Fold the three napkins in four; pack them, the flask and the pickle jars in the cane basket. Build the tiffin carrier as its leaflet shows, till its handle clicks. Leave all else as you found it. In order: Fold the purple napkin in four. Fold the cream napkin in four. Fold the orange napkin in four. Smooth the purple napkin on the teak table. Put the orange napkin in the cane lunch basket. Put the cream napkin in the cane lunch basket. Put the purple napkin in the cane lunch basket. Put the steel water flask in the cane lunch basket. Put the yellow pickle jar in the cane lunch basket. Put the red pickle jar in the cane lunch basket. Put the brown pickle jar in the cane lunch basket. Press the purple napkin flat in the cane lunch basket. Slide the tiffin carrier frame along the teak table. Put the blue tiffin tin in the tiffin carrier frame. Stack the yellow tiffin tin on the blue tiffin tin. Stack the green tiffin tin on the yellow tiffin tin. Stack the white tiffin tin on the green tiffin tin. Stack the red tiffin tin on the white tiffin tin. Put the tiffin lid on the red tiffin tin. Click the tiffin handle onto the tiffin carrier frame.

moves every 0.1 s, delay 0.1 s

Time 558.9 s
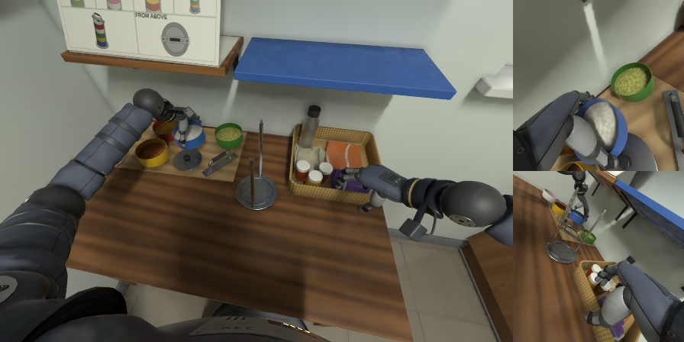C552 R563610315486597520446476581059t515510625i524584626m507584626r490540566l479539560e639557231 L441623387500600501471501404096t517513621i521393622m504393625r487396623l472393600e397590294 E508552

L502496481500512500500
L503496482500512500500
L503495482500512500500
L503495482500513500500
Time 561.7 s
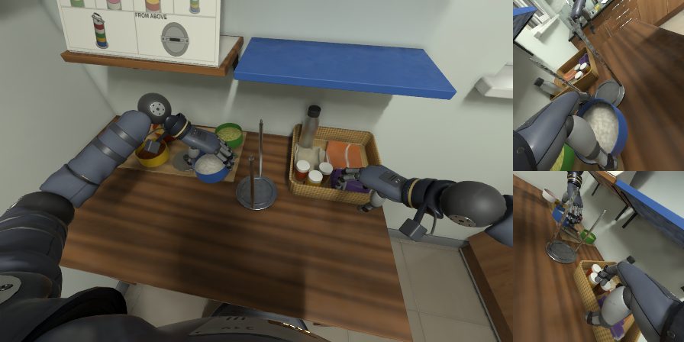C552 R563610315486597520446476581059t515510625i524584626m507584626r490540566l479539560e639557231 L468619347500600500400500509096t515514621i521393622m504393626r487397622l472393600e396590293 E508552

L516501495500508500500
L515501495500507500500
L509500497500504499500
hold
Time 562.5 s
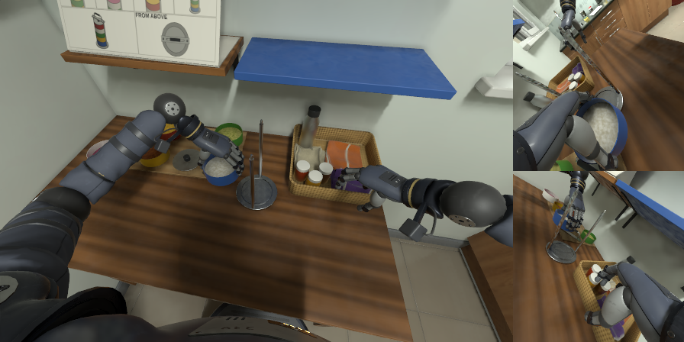C552 R563610315486597520446476581059t515510625i524584626m507584626r490540566l479539560e639557231 L474620345501600500402501518096t516513621i521393622m504393625r487396622l472393600e400592296 E508552

L508502498
L511504497501500502500
L513504497
L514504497501500501500
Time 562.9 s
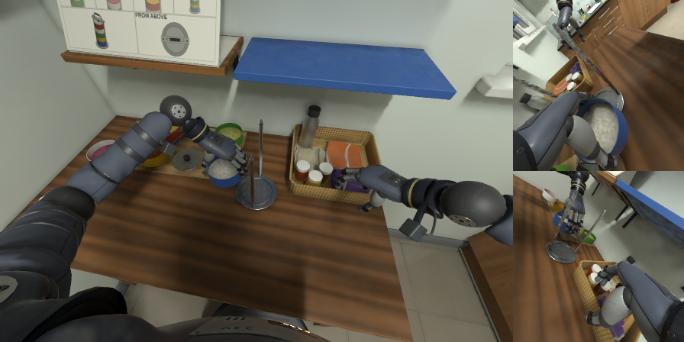C552 R563610315486597520446476581059t515510625i524584626m507584626r490540566l479539560e639557231 L478622344498600501402498519096t516513621i521393622m504393625r487396622l472393600e403593297 E508552

L514505497501501501500
L515506497501501502500t497487502i499505502
L515506496501500502500
L516506496501500501500
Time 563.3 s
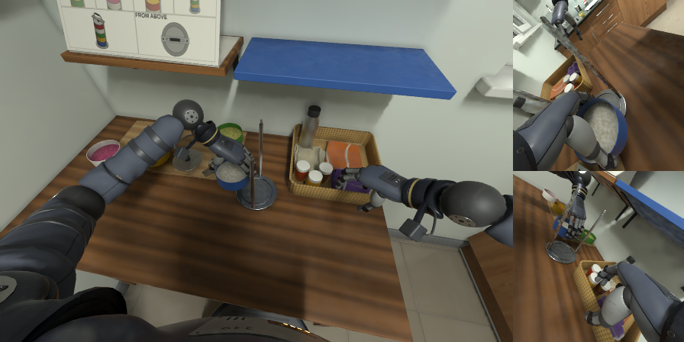C552 R563610315486597520446476581059t515510625i524584626m507584626r490540566l479539560e639557231 L484624343496600503402495520096t516513621i521393622m504393625r487396622l472393600e407594299 E508552

L515506496501500501500
L515507496
L516507496
L516506497
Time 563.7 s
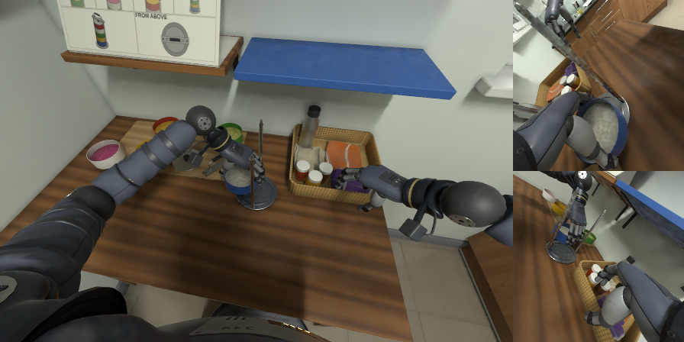C552 R563610315486597520446476581059t515510625i524584626m507584626r490540566l479539560e639557231 L491628341495600503402494520096t516513621i521393622m504393625r487396622l472393600e411597300 E508552

L515506497
L514506497
L514505496
L513504497
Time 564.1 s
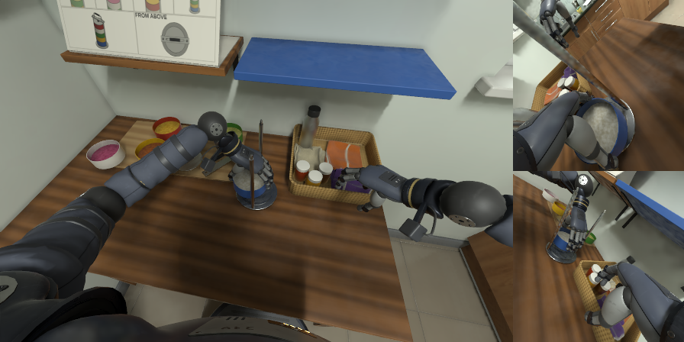C552 R563610315486597520446476581059t515510625i524584626m507584626r490540566l479539560e639557231 L497631340495600503402494520096t516513621i521393622m504393625r487396622l472393600e415599301 E508552

L512504497
L508505498
L504506499
L501504499
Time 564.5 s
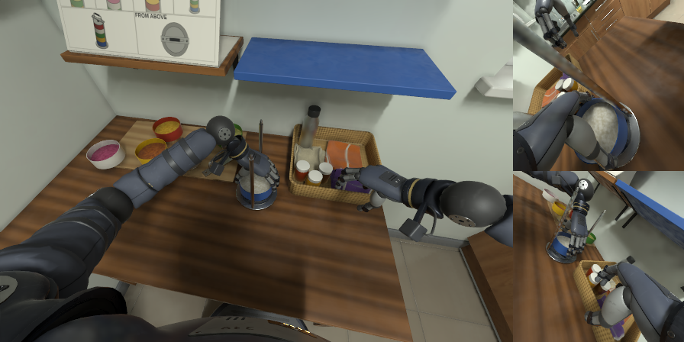C552 R563610315486597520446476581059t515510625i524584626m507584626r490540566l479539560e639557231 L501633339495600503402494520096t516513621i521393622m504393625r487396622l472393600e418600301 E508552

hold
L500499500
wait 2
L500500500
L501501500
